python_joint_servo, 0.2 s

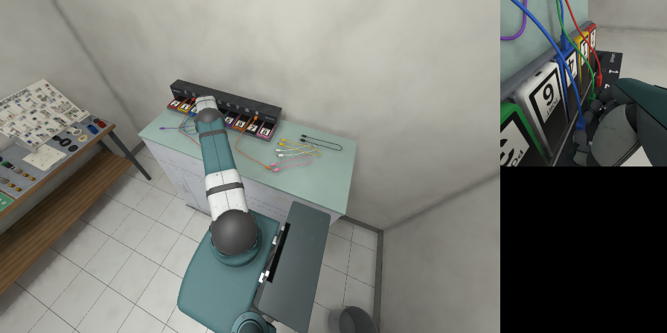R joints 51 76 45 -1 -62, 581 -669 77, -6 -76 -64, 99 -10 2, 4, tips 19 33 106, 19 60 108, 7 45 62. Torso joints 863. Base. Head -66 55. Camera -31 108 784, 23 -52 -82, -91 -41 0
arm.servo_j([0.883, 1.328, 0.787, -0.018, -1.085])
arm.gripper.move(0.004)
arm.move_thumb(0.019, 0.033, 0.106)
arm.move_index(0.019, 0.060, 0.108)
arm.move_middle(0.007, 0.045, 0.062)
torso.move(0.863)
base.move(0.000, 0.000, 0.000)
head.move(-1.151, 0.959)

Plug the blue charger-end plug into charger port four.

arm.servo_j([0.886, 1.335, 0.777, -0.014, -1.086])
arm.gripper.move(0.000)
arm.move_thumb(0.020, 0.052, 0.094)
arm.move_index(0.022, 0.041, 0.097)
arm.move_middle(0.007, 0.045, 0.063)
